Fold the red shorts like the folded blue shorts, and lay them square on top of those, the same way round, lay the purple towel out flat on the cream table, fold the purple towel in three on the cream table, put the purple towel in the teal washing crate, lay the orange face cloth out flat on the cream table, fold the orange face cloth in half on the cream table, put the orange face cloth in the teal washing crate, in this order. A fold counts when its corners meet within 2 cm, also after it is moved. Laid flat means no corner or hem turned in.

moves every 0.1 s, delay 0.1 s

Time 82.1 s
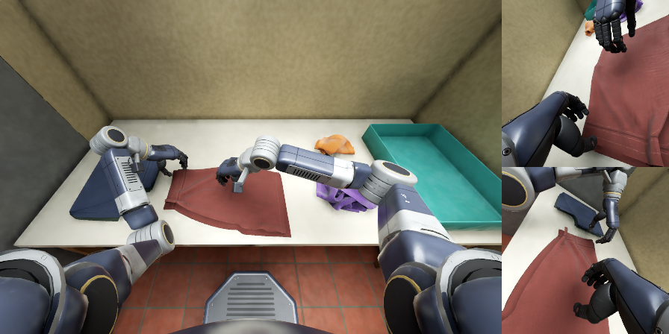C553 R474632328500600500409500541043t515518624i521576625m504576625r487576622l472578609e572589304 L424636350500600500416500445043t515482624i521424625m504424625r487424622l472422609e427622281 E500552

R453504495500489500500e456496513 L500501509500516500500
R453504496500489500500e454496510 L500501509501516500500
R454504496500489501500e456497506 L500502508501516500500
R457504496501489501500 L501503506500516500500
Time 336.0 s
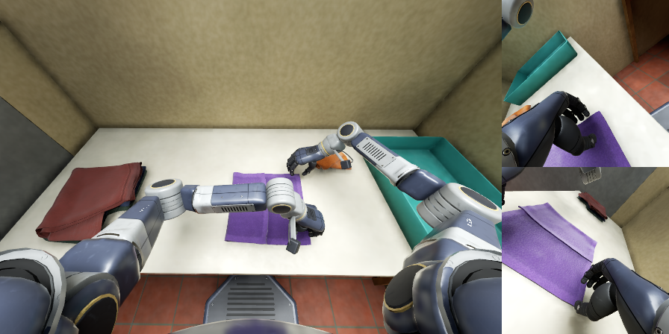C553 R546645350492600500401492506034t515523625i521571625m504571625r487572622l473574609e603587281 L541645290495600500400495504035t515478624i521428625m504429625r487428621l472426610e441605301 E500552

L506501499
hold
hold
hold
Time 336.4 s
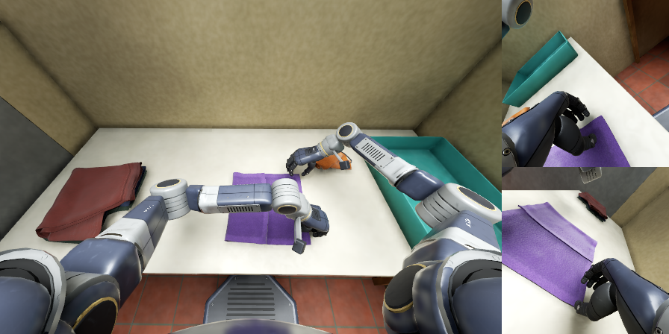C553 R546645350492600500401492506034t515523625i521571625m504571625r487572622l473574609e603587281 L542645290496600500400496504035t515478624i521428625m504429625r487428621l472426610e442605301 E500552

R499502499 L499502499
R499505499 L500505499
R499508498 L500509499
R500511498 L500511499
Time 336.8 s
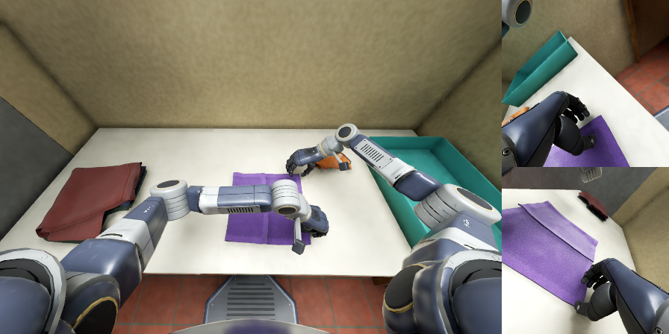C553 R546648350492600500400492506034t515523625i521571625m504571625r487572622l473574609e602588281 L542648290496600500400496504035t515478624i521428625m504429625r487428621l472426610e442606300 E500552

R500512499 L500512500
R499511499 L500512499
R499509499 L500510499
R500506499 L500506499
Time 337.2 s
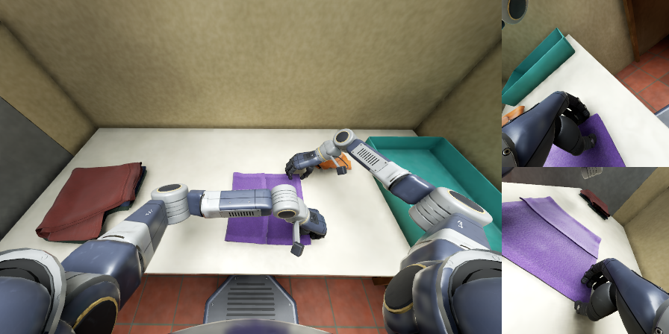C553 R546653350492600500401492506034t515523625i521571625m504571625r487572622l473574609e601591281 L543653290496600500400496504035t515478624i521428625m504429625r487428621l472426610e442608299 E500552

R500503499 L500502499
Rt500499500
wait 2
R498503499t500505500i500495500m500495500r500495500l500495500 L498501500t500495500i500504500m500504500r500505500l500504500
R497503499 L497501500
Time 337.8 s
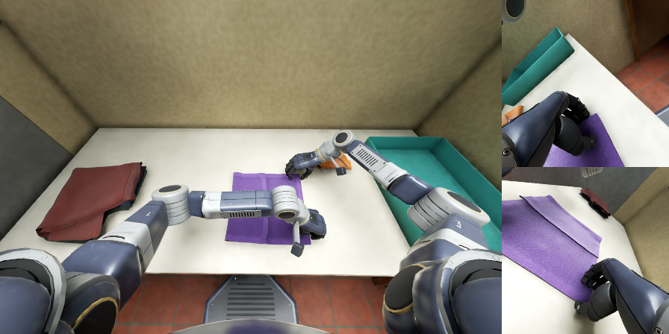C553 R546653351492600500400492506033t515523625i521571625m504571625r487571622l473573609e601591281 L543653290496600500400496504034t515478624i521429625m504429625r487429621l472427610e442608299 E500552

R497503499i500495500m500495500r500495500l500495500 L497501499m500504500l500504500
R496503499t500506500i500494500m500495500r500495500l500495500 L496501499t500495500i500504500m500504500r500505500l500505500
R495503499t500506500m500495500r500495500l500495500 L496501499i500504500m500504500l500505500
Rt500507500i500494500m500495500r500495500l500495500 L497501499t500496500i500504500m500504500r500505500l500506500
